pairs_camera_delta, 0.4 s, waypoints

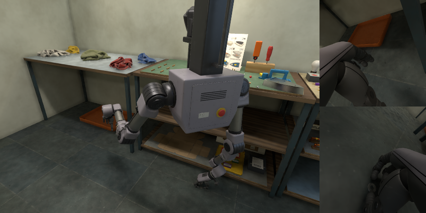R 313 621 1354, -4 91 42, -96 -16 25, 15, tips 15 25 109, 23 67 110, 5 44 74, -11 40 66, -27 37 60. L -386 156 1419, -1 90 43, 30 41 -86, 96, tips 15 12 123, 26 -105 124, 5 -106 125, -16 -106 122, -40 -102 103. Base. Camera 1141, 1 -90 -43

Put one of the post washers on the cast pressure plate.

R: position x=-1 y=+1 z=+2 rotation rx=+0.2 ry=-0.2 rz=+0.2 grip=-5 thumb thumb_x=+0 thumb_y=+4 thumb_z=+0 index index_x=+0 index_y=-6 index_z=-1 middle middle_x=+0 middle_y=+0 middle_z=+0 ring ring_x=+0 ring_y=+0 ring_z=+0 little little_x=+0 little_y=+0 little_z=-1 | L: position x=+0 y=-1 z=+0
